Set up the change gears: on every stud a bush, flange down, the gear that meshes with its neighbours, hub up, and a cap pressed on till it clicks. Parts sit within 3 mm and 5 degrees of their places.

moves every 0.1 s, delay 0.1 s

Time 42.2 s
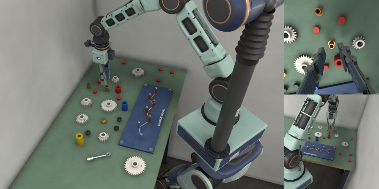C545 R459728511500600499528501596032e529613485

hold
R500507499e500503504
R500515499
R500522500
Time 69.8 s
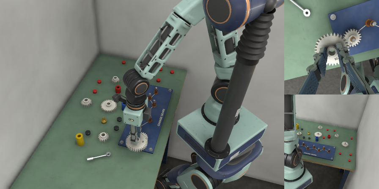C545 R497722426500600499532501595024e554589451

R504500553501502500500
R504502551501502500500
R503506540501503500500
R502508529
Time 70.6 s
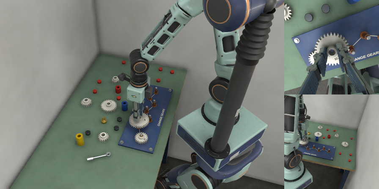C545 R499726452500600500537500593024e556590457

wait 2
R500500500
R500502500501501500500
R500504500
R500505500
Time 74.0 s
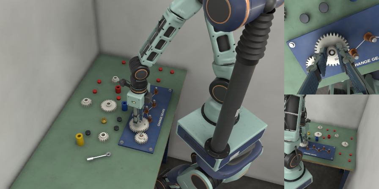C545 R499733452500600500538500592024e550592461

R500504500500499500500
R500505500
R500506500
R500504500
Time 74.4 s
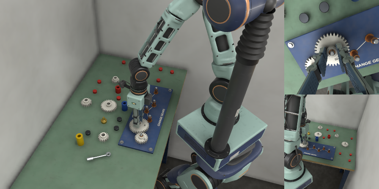C545 R499736451500600500538500593024e548593462

hold
hold
hold
R500501500500500500510
R500501500500500500507
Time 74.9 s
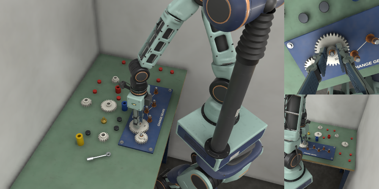C545 R499736451500600500538500593024e547593462

hold
hold
hold
hold
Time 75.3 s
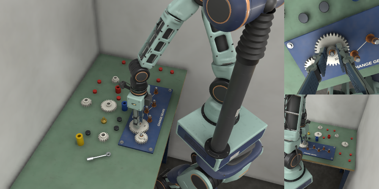C545 R499736451500600500538500593027e547593462

R499497500
R497487499
R490479496500500500509
R476477491500498500500
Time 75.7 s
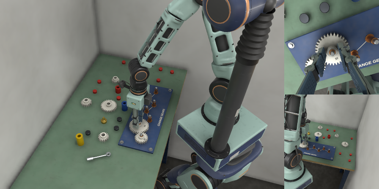C545 R498732451500600500538500593031e550592460

R462481487500497499500
R454488484500497499500
R452495483500497500500
R453500483500497501500
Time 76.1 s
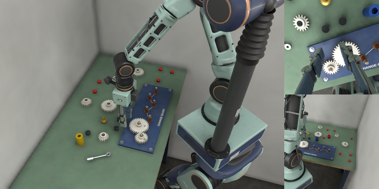C545 R483725446501600500534500594040e544594461

R457502484500497501500
R466504488500497500500
R477505492499497500500
R487505496
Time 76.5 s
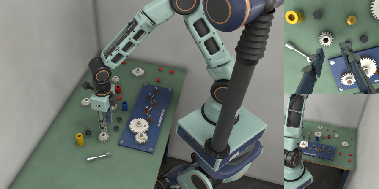C545 R464726439501600500530500596040e528604463

R494505498
hold
hold
hold
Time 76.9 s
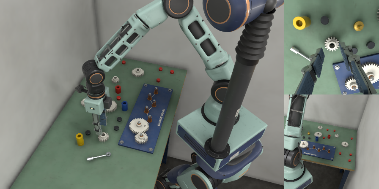C545 R461728438501600499529501596040e527605463

R500507500500500501500
R500514500
R500520500
R500522500
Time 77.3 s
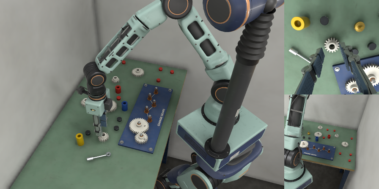C545 R461732438500600499529501596040e524607463

R500519500501499501500
R500512500
R501505499500500500500
hold
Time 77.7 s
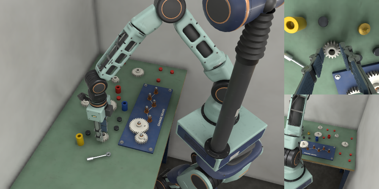C545 R462739438499600500528500596040e521609462

hold
R500500500500500500460
hold
hold
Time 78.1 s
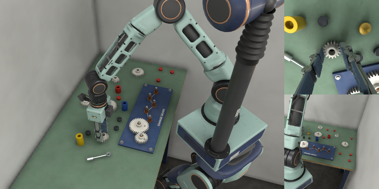C545 R462739438500600500528500596039e521609462

hold
hold
hold
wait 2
R500490500
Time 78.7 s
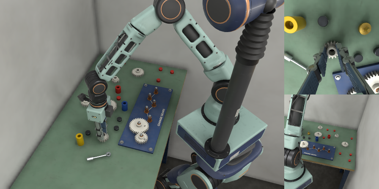C545 R462739438500600500528500596024e521609462

R502478501e513490504
R511469505
R522465511500501500500
R533471515
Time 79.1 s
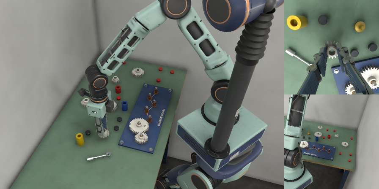C545 R463731439499600500528500596024e527605463

R540481518500501499500
R544491520500502499500
R546496522500502499500
R546499521500502499500
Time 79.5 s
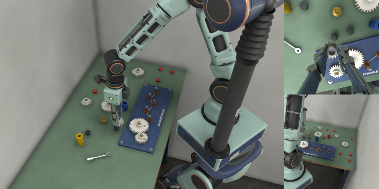C545 R482722448499600500531500595024e549592461

R546500521
R544501521500501499500
R542503520500502499500
R532506515
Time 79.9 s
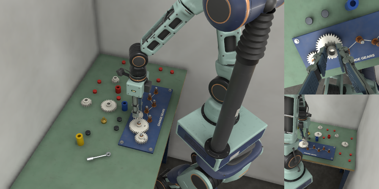C545 R502722457499600500533501595024e564587454

R522508510
R511508505
R504507502
R501505500
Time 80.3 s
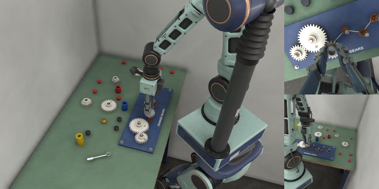C545 R510725461500600500534500594024e565587453

R500502500500501500500
hold
hold
R500500500500501500500
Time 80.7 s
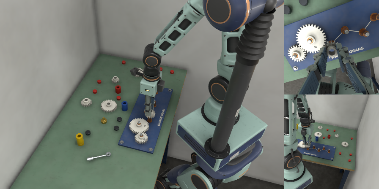C545 R510726461500600500534500594024e565587454

R500502500500503500500
R500504500500503500500
R500505500
R501505500
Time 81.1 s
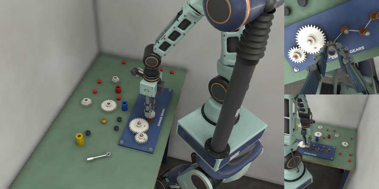C545 R510727461500600500537500593024e564587454

R501505500
R500506500
R499506500
R500506500
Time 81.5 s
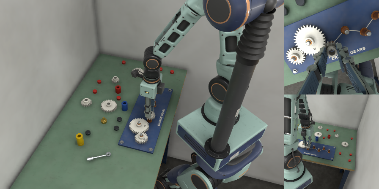C545 R511729461500600500537500593024e562588456

R500505501
R500505500
R500505500
R500506500
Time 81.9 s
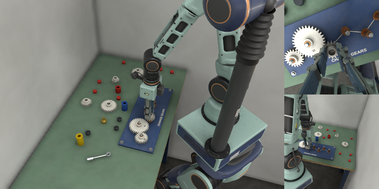C545 R511732461500600500537500593024e559589459

R500506500
R500500500
hold
hold
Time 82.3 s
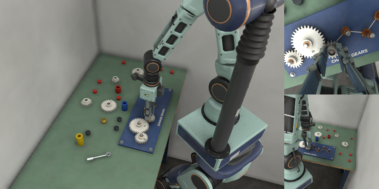C545 R511733461500600500537500593024e559589459

hold
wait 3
R500499500
R500499500500499500500
hold
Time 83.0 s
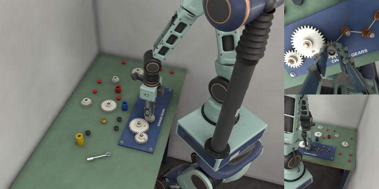C545 R511733461500600500537500593024e559589459

R499501500500499500500
R499501500500497500500
R500501499500495500500
R500500500500500500500
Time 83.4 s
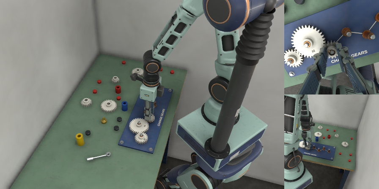C545 R510733461500600500534500594024e558589460

R501500500500508500500
hold
R500501500500499500500
R499503500500496500500
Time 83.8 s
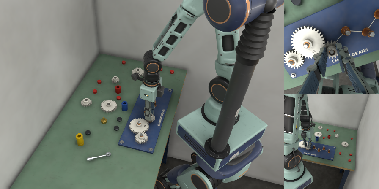C545 R511733461500600500538500593024e558589459

R499504500
R500505500
R500505500
R500505500
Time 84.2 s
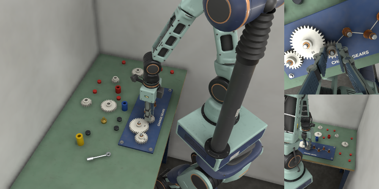C545 R510735461500600500536500593024e557590461

hold
hold
hold
hold
R500500500500500500510
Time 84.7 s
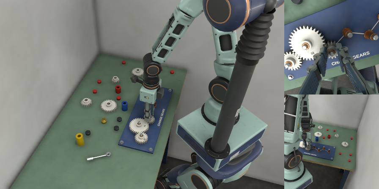C545 R510736461500600500536500593024e555590461

R500500500500500500507
hold
hold
R500495501
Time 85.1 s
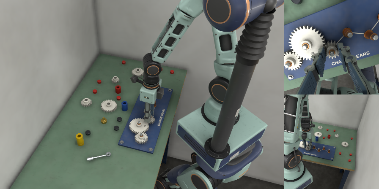C545 R510736461500600500536500593031e555590461

R499484501
R492477504500500500509
R478477510
R464482517500499500500
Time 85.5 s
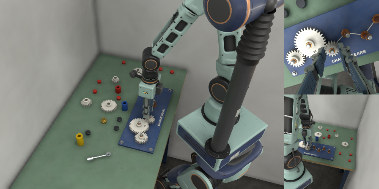C545 R506728463499600500536500593040e560589458

R455491521500498499500
R452498523500497500500
R451501524
R451500523500498500500
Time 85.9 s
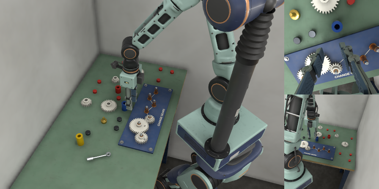C545 R488725471500600500533500594040e552592466

R451500523501497500500
R455502521
R466504516500498501500
R477505511500498501500
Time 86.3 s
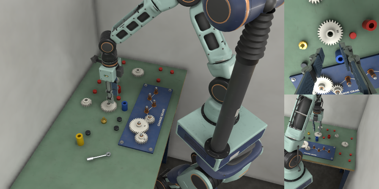C545 R467726481501600499530501596040e537604478

R488506506
R494505502
hold
hold
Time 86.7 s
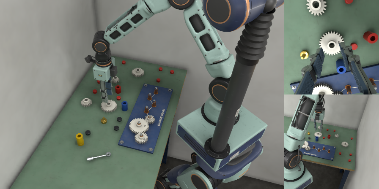C545 R463728483500600499529500596040e534606479

R500500500
hold
R500503500
R500509500500499500500
R500517500
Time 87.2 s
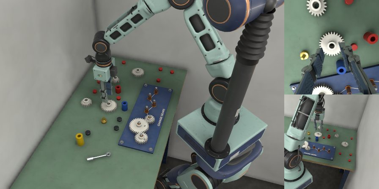C545 R463729483500600500529500596040e533607479

R501523499
R500522499
R500515500
R500508501
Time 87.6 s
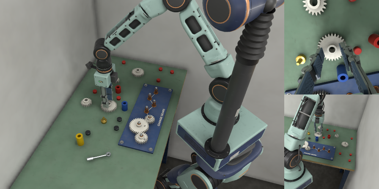C545 R463738483500600499528500596040e529610481

hold
R500501500
R500500500500500501460
hold
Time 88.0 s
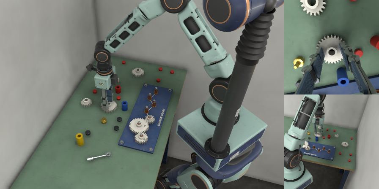C545 R463739483500600500528500596040e529611481

hold
hold
hold
hold
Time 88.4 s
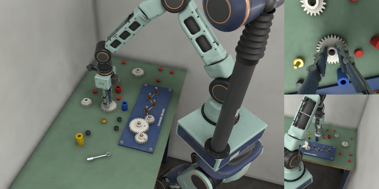C545 R463739483499600500528501596024e529610481

R500489500e506497502
R501476500
R507465499
R516463496
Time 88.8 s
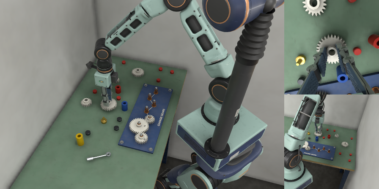C545 R463734483499600500528500596024e532608481

R532472494
R545483491
R552493489
R553498489
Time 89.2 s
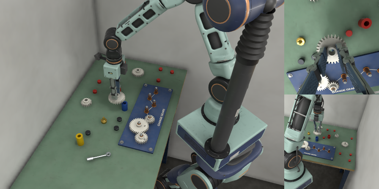C545 R476722481499600500528500596024e546598474

R552501489
R550502489
R540505492
R528509494
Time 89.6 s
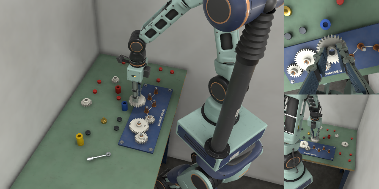C545 R499722476499600500528500596024e560590463

R515510497499501498500
R506508499
hold
hold
